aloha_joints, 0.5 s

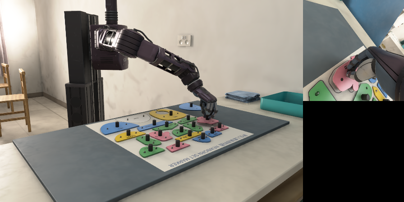R joints 88 60 -113 102 43 -58 87, 536 -301 46, 0 0 -100, 92 -40 0, 7, tips 13 29 105, 20 45 105, 6 51 105, -8 35 51, -18 33 46. Torso joints 636. Base. Camera 474 -1296 333, -16 96 -23, 99 17 0
[1.542, 1.040, -1.966, 1.774, 0.749, -1.011, 1.511, 0.08, 0.013, 0.029, 0.105, 0.020, 0.045, 0.105, 0.006, 0.051, 0.105, -0.008, 0.035, 0.051, -0.018, 0.033, 0.046, 0.636, 0.000, 0.000, 0.000]

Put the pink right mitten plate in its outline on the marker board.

[1.554, 1.012, -2.011, 1.745, 0.776, -0.981, 1.503, 0.00, 0.014, 0.034, 0.103, 0.020, 0.044, 0.105, 0.005, 0.047, 0.103, -0.008, 0.035, 0.051, -0.018, 0.033, 0.047, 0.634, 0.000, 0.000, 0.000]
